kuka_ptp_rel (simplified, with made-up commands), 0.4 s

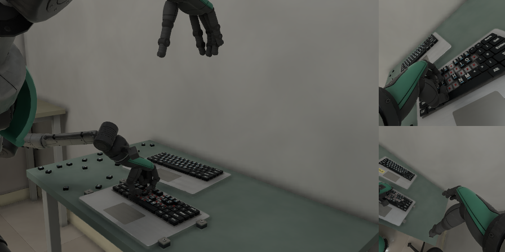R joints 10 123 29 115 113 -72 39, 419 -265 453, 0 0 -100, 100 0 0, 96, tips 15 -12 123, 21 106 124, 4 106 125, -13 107 122, -28 104 102. L joints 44 19 -61 98 10 -80 61, 507 -6 19, 2 -2 -100, -100 2 -2, 8, tips 18 -29 107, 18 -61 108, 6 -44 69, -9 -41 62, -22 -40 56. Torso joints 269. Base. Camera -89 -810 500, 67 69 -26, 72 -69 2

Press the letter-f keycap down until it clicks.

R: PTP_REL {A1 -0.16, A2 0.02, A3 -0.05, A4 -0.02, A5 -0.06, A6 0.13, A7 -0.01}
L: PTP_REL {A1 -1.36, A2 1.96, A3 1.17, A4 4.72, A5 4.84, A6 -3.11, A7 0.62}
L: GRIP(29.7)
L: SET_thumb({thumb_x -2.2, thumb_y 12.7, thumb_z -0.3})
L: SET_index({index_x -2.2, index_y -15.5, index_z -1.0})
L: SET_middle({middle_x 0.1, middle_y 0.0, middle_z 3.8})
L: SET_ring({ring_x 0.1, ring_y 0.1, ring_z 3.0})
L: SET_little({little_x 0.8, little_y 1.0, little_z 3.3})
